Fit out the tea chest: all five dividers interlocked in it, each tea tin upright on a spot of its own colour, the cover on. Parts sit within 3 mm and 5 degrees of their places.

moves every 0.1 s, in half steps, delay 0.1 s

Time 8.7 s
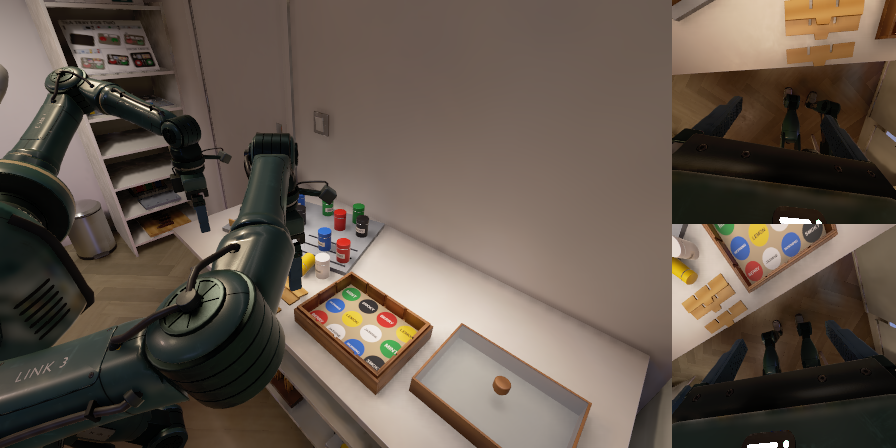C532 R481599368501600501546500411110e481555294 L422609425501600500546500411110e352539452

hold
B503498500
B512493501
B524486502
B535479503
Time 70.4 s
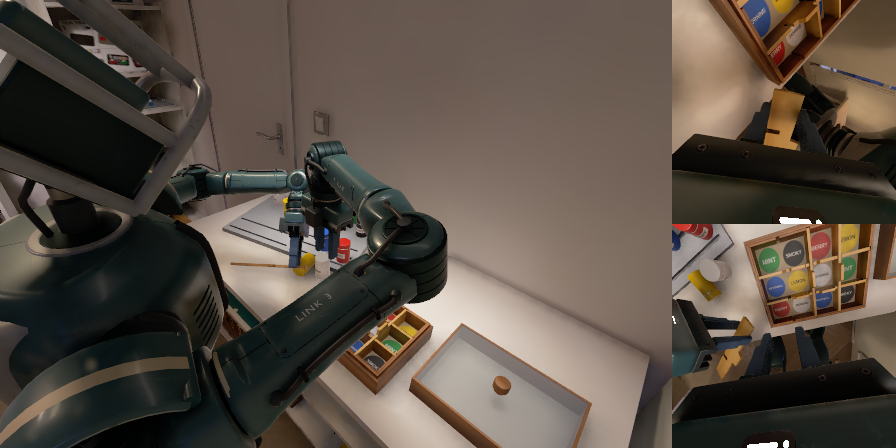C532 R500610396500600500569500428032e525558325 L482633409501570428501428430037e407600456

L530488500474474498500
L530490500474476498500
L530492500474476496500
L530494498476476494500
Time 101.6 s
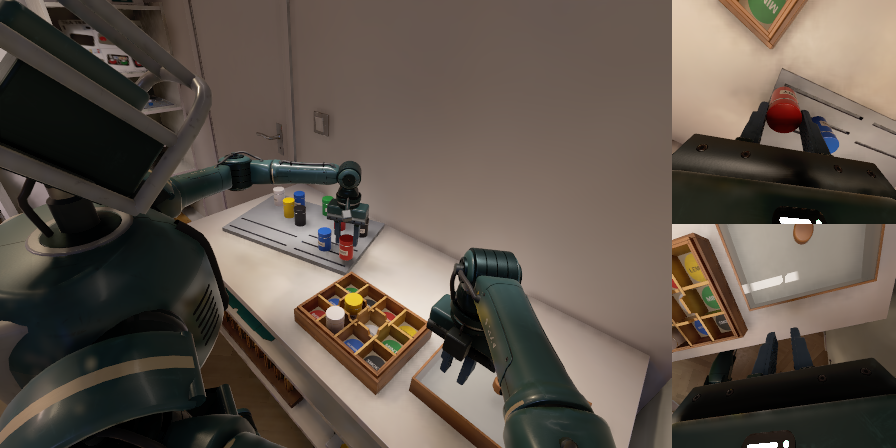C532 R555625333501600500570500428020e538567260 L516641446500600500404500530043e441587451

L539464413
L539468411
L540472409500498500500
L540474409
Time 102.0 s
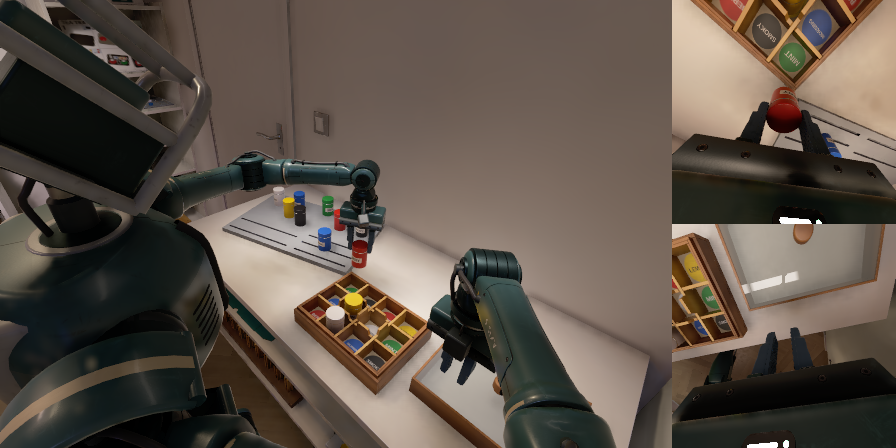C532 R555625333501600500570500428020e538567260 L524634426500600500404500529043e452586445

L540476409e555482460
L542478409500498500500
L542480409
L539486413
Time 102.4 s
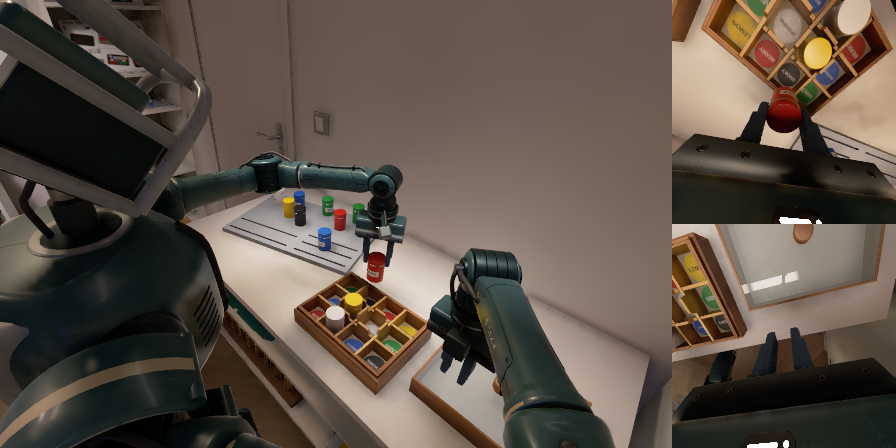C532 R555625333501600500570500428020e538567260 L533629406500600500404500528043e465583434

L534496425
L522510450500500498500
L510518475
L503514492
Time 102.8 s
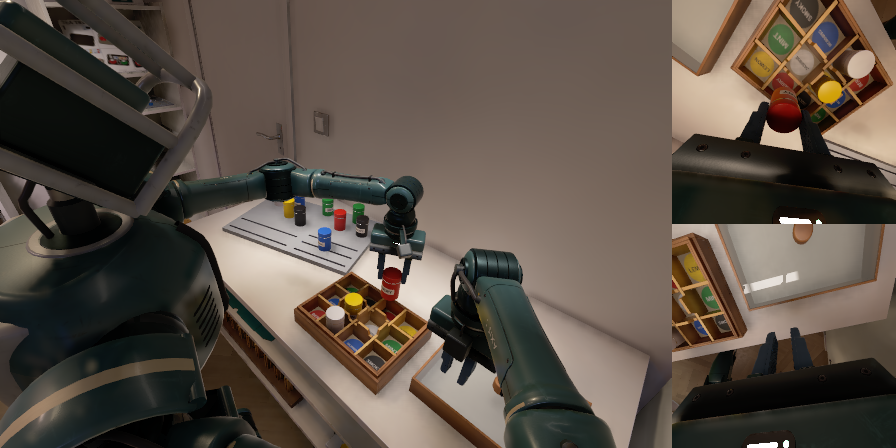C532 R555625333501600500570500428020e538567260 L538631394500600500404500527043e471583426

hold
hold
hold
L500516502
L502534502
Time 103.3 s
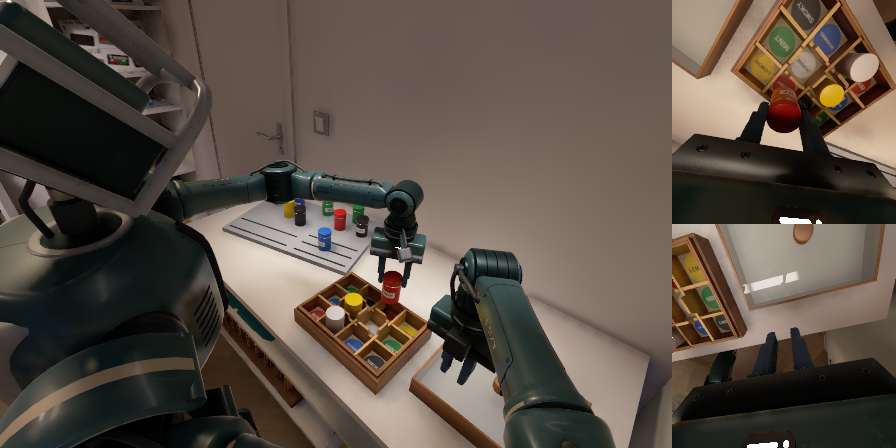C532 R555625333501600500570500428020e538567260 L538631394501600500404501527043e471584426

L502550502
L500558500
L500560500500498500500
L500554500
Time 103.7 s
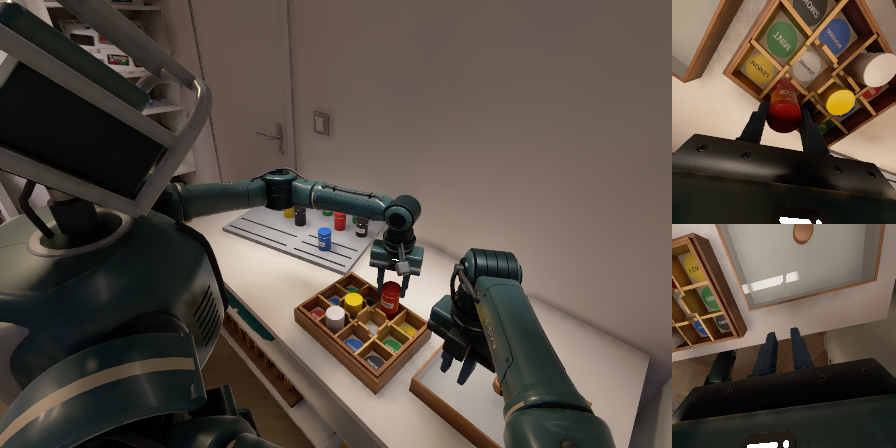C532 R555625333501600500570500428020e537567260 L539645394500600500404500527043e470591426

L500538500500500500500
L500524500
L500510500e500498500
L500504500500500500510
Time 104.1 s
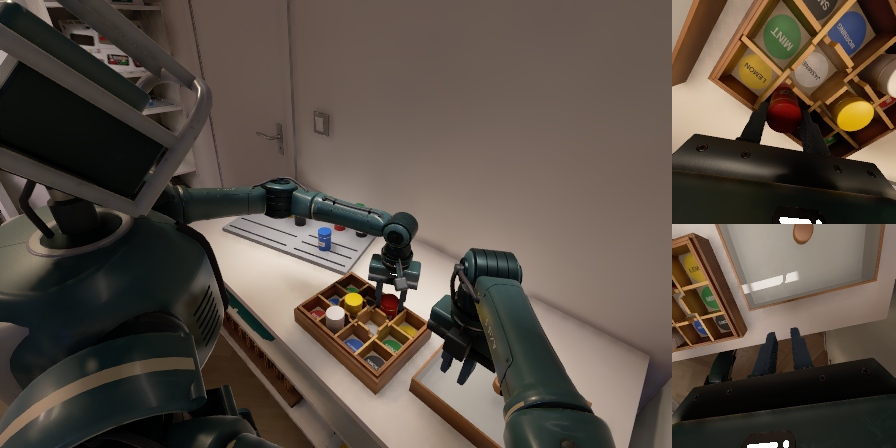C532 R555625333501600500570500428020e538567260 L539650394500600500404500527043e470593425

hold
hold
hold
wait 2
L500478500
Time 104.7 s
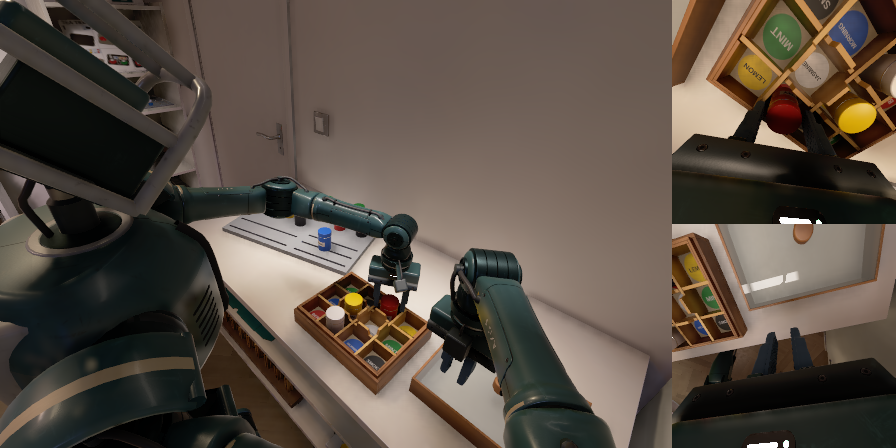C532 R555625333501600500570500428020e538567260 L539651394500600500404500527053e470593425

L498458504
L491448517
L481452533500500500517
L467464558
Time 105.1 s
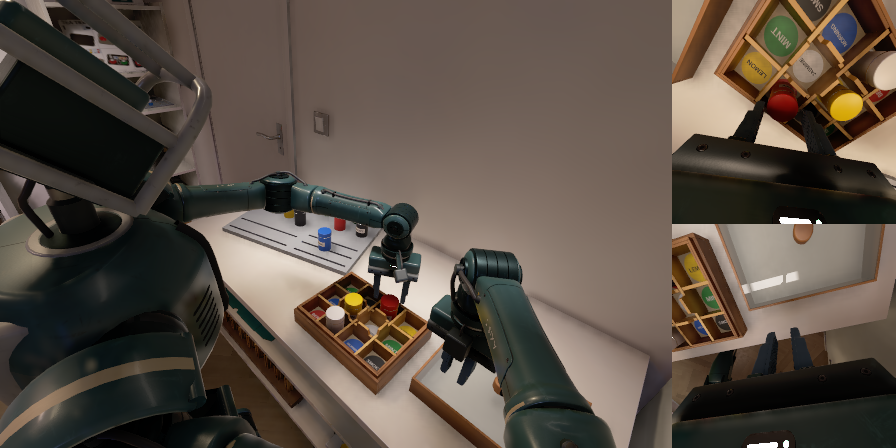C532 R555625333501600500570500428020e538567260 L537642396501600500404501527053e468589429

L455478579
L450488590500502500500e441492559
L448494590e439488555
L448496590500502502500
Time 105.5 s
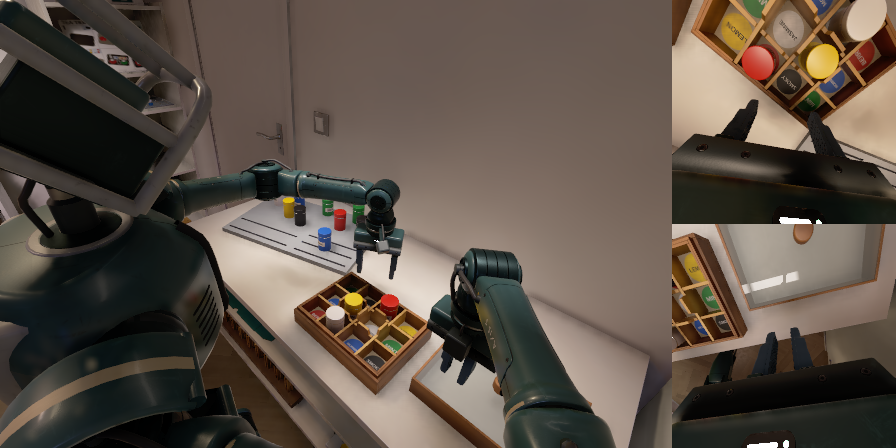C532 R555625333501600500570500428020e538567260 L526637416501600500404501528070e455586442

L450496590
L450496590
L450496590
L448496590500502500500
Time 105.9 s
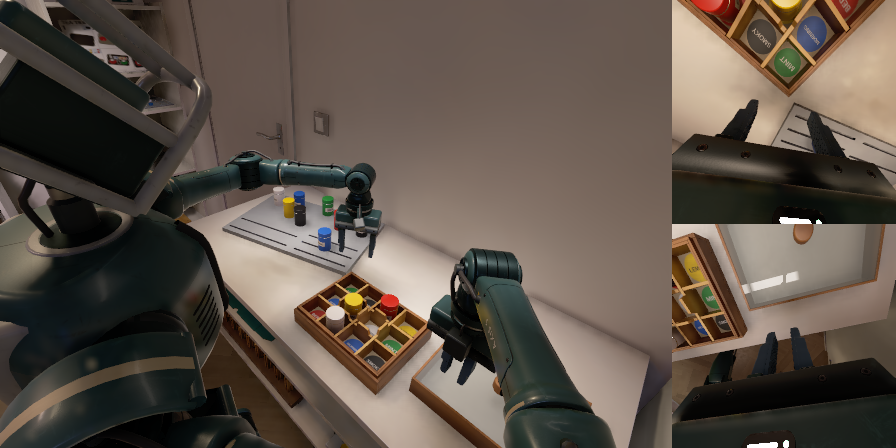C532 R555625333501600500570500428020e538567260 L517636434500600500404500528070e442586451

L449496588
L451498588
L450502590
L453508586500502500500e457494513
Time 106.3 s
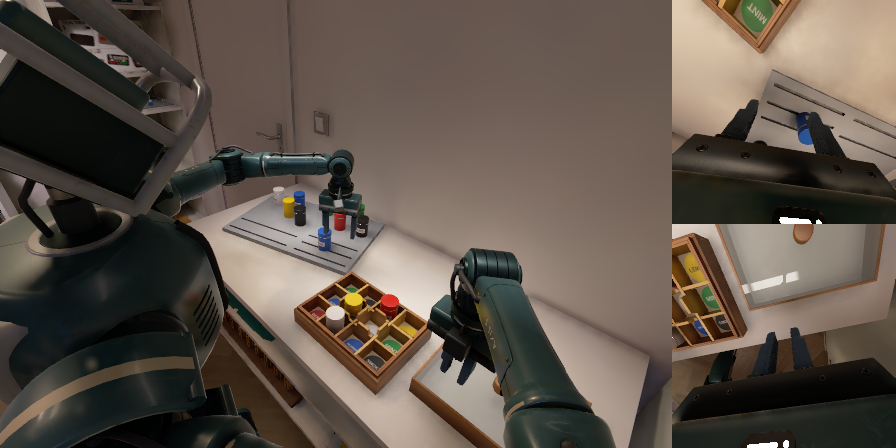C532 R555625333501600500570500428020e538567260 L505636454500600500404500529070e429586456

L457514579e465496509
L469522556e475500506
L481526531
L493516513
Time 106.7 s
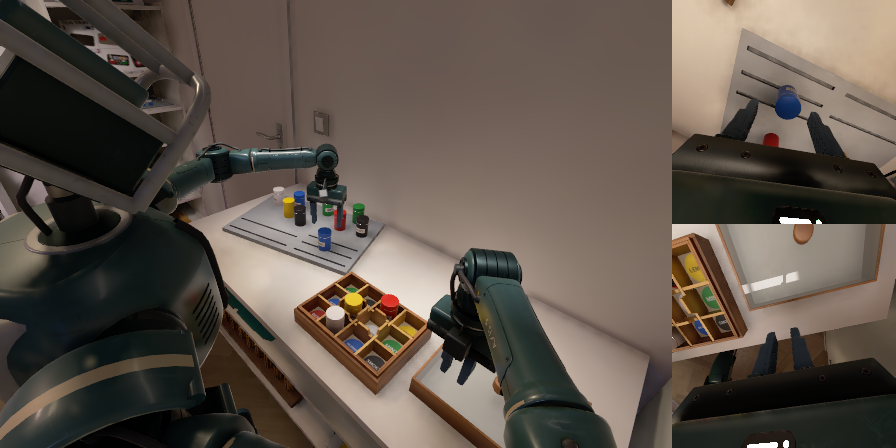C532 R555625333501600500570500428020e538567260 L497640469500600500405500530070e423586457

hold
hold
hold
L502514500
